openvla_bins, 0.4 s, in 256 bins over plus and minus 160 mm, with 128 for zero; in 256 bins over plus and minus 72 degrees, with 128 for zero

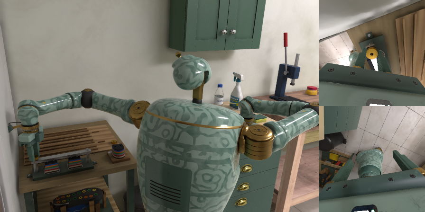R 413 195 1382, -2 94 33, 87 18 -46, 110. L -538 216 1199, -3 95 33, 12 -32 94, 29. Base. Camera 1564, 2 -94 -33

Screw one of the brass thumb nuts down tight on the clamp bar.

128 128 128 128 128 128 255 127 128 128 125 209 155 53 128 128 128
